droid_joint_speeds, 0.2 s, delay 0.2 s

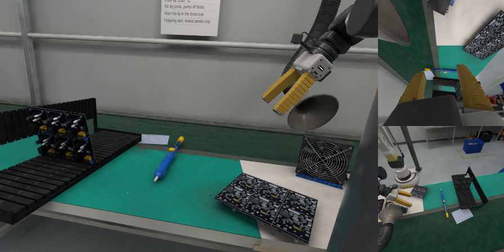R joints 2 11 131 35 86 77, 484 134 203, 9 57 -82, -97 -11 -19, 82. Torso joints 27. Camera -120 290 282, 96 13 -26, 15 -99 6

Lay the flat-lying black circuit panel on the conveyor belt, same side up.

[-0.35, 0.05, 0.02, -0.43, 0.17, -0.18, 0.37, 0.000]
